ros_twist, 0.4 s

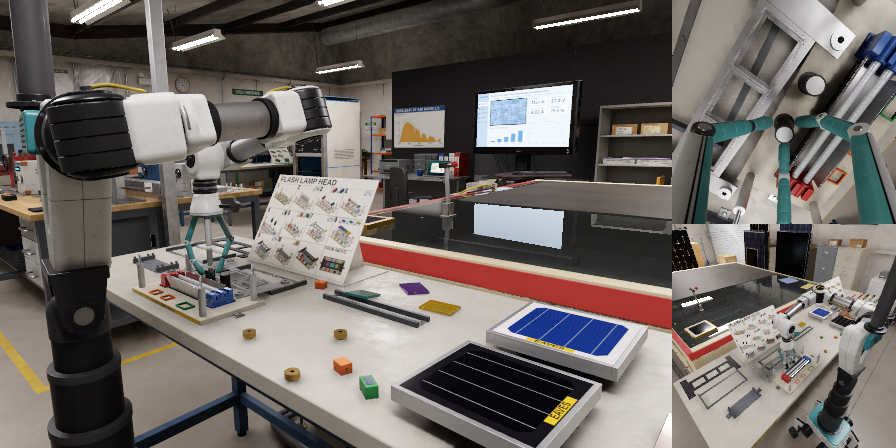R 330 195 48, -1 0 -100, -99 -16 1, 34, tips 0 -23 199, 20 11 199, -20 12 199. Base. Camera -93 -925 374, 59 79 -18, 80 -60 -2

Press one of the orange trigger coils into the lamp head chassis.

twist: {linear: {x: 0.000, y: -0.086, z: 0.138}, angular: {x: 0.12, y: -0.02, z: -0.11}}
gripper: {position: 0.040}
thumb: {thumb_x: 0.000, thumb_y: -0.007, thumb_z: 0.000}
index: {index_x: 0.007, index_y: 0.005, index_z: 0.000}
middle: {middle_x: -0.007, middle_y: 0.002, middle_z: 0.000}
cmd_vel: {linear: {x: 0.000, y: 0.000}, angular: {z: 0.000}}
